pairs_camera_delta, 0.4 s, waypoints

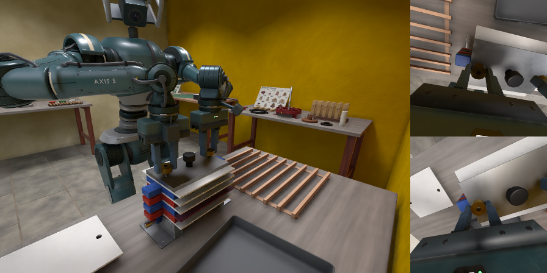R -97 72 495, -3 95 32, 80 -17 57, 32. L 11 41 600, -2 95 31, -72 20 -67, 33. Base. Camera 406, 2 -95 -31

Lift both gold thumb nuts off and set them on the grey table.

R: position x=+0 y=-2 z=+0 rotation rx=+1.4 ry=-42.3 rz=-14.7 grip=-9 | L: position x=+0 y=-2 z=-1 rotation rx=+1.1 ry=-42.7 rz=-13.8 grip=-10 | base forward=+1 left=+0 turn_left=+0.0
